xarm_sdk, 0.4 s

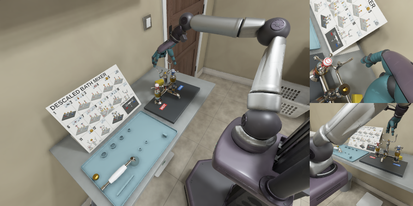R 588 -110 1075, 0 0 -100, 75 66 0, 96, tips 15 -13 123, 24 106 124, 7 106 125, -10 40 66, -21 40 59. Base. Camera 121 470 1504, 50 -50 -71, -76 -65 -9
arm.set_servo_cartesian([588.0, -110.3, 1074.7, 179.8, 0.1, 131.0])
arm.set_gripper_position(850)
arm.move_thumb(14.9, -12.6, 122.9)
arm.move_index(23.5, 106.0, 124.2)
arm.move_middle(6.6, 106.1, 125.2)
arm.move_ring(-10.0, 39.8, 65.8)
arm.move_little(-21.0, 39.5, 59.5)
base.move(0.0, 0.0, 0.0)

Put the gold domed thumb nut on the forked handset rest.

arm.set_servo_cartesian([582.9, -67.5, 1091.4, 179.8, -0.1, 116.3])
arm.set_gripper_position(622)
arm.move_thumb(15.0, 6.2, 124.3)
arm.move_index(23.4, 88.5, 125.2)
arm.move_middle(6.6, 89.0, 125.3)
arm.move_little(-20.7, 39.5, 59.5)
base.move(-0.1, 0.0, 0.0)
